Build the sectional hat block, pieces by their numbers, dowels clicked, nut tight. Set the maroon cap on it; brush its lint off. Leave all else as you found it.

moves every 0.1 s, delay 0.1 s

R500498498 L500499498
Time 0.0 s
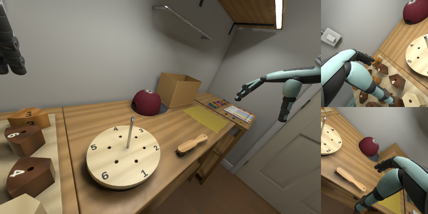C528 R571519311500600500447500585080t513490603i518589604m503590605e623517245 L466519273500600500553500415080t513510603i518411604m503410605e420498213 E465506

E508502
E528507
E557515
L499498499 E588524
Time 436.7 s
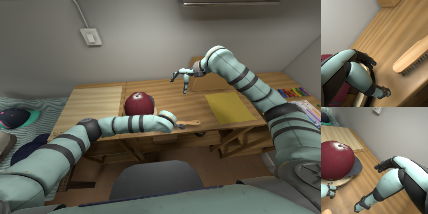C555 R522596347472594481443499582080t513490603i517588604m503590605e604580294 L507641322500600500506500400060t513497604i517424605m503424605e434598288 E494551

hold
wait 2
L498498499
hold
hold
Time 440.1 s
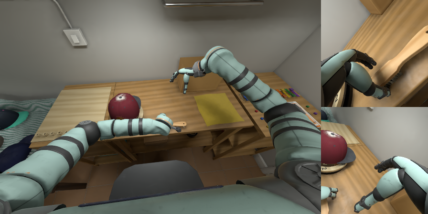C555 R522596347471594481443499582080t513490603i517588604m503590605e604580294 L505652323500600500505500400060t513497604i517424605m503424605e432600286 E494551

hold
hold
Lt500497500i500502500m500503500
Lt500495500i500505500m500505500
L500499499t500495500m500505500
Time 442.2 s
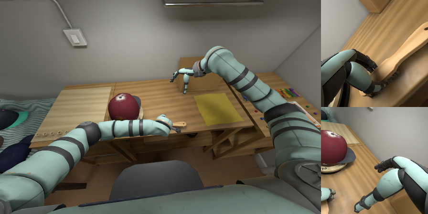C555 R522596347471594481443499582080t513490603i517588604m503590605e604580294 L505653323500600500505500400027t513482604i514442605m503442605e432600286 E494551

Lt504462483
Lt502462483
L499496499
L497485499e496494505
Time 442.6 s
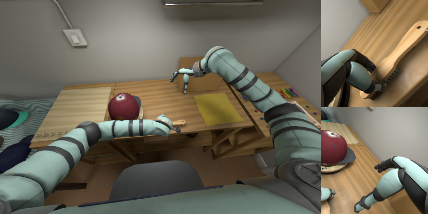C555 R522596347471594481443499582080t513490603i517588604m503590605e604580294 L505653323500600500505500400027t514482604i513442605m503443605e432600286 E494551

L494472500501501500500e492489507
L487458501501503499500e482485508
L479447502500505499500e473479509
L474443503500506500500e470475509
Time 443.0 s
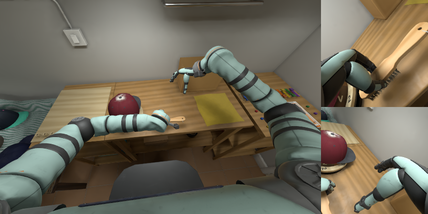C555 R522596347471594481443499582080t513490603i517588604m503590605e603580294 L501639324501600501501501400027t514482604i513442605m503443605e428596288 E494551

L472441503501506499500t501462483i503526489e469470508
L471440503501506499500
L470442503500507500500
L462452505500509499500t503462483i497524490
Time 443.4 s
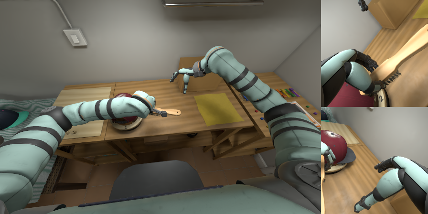C555 R522596347471594481443499582080t513490603i517588604m503590605e604580294 L489613325503600502492502400027t511482604i520443605m505441605e414584292 E494551

L452464507501511499500
L443478508501513498500
L438490508501514498500t509462484i503525490
L437496509502514498500
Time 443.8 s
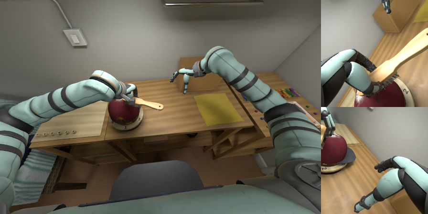C555 R522596347471594481443499582080t513490603i517588604m503590605e604580294 L467600329506600502474504404027t508482604i513443605m504441605e393574282 E494551

L441497509501514498500e464495454
L454497507501511499500t508462483i497523490m499515494
L469497504501507499500
L485498502501504500500
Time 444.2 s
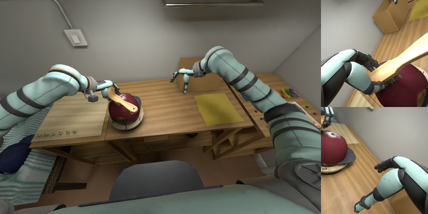C555 R523596347472594481443499582080t513490603i517588604m503590605e604581295 L444600333509600503457506410027t509482604i522444605m505441605e377571263 E494551

hold
Lt509461483i495522491
hold
hold
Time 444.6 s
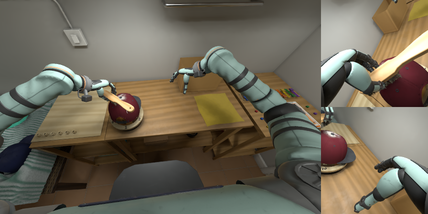C555 R522596347471594481443499582080t513490603i517588604m503590605e604581294 L442600333509600503455507411027t511482604i519443605m504441605e375571260 E494551

Lt508461482i499524490
hold
L502499498
hold
